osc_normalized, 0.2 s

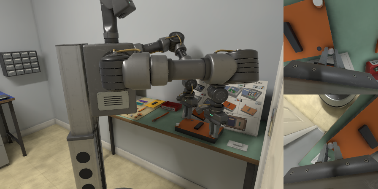R 512 -99 846, 0 0 -100, -20 98 0, 18. L 469 128 846, 0 0 -100, -29 96 0, 18. Base. Camera 83 -805 1299, 11 95 -30, 99 -13 -4

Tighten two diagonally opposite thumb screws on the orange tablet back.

[0.000, 0.000, 0.000, 0.000, 0.000, 0.000, 1.00, 0.000, 0.000, 0.000, -0.001, 0.001, -0.005, 0.99, 0.000, 0.000, 0.000]
